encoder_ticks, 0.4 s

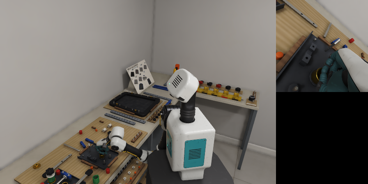R joints 6 3 123 -18 -92 30, 420 -300 837, 3 -1 -100, 81 -58 3, 0, tips 18 42 101, 20 54 101, 6 44 67, -10 40 60, -21 40 54. Torso joints 300. Base. Camera 338 784 1773, -12 -90 -42, -99 12 2
2114,2085,3450,1842,999,2394,0,18,42,101,20,54,101,6,44,67,-10,40,60,-21,40,54,300,0,0,2048

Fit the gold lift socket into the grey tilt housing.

2141,2085,3461,1845,947,2376,24,17,18,108,16,76,108,6,43,73,-10,40,66,-21,39,59,300,0,0,2048
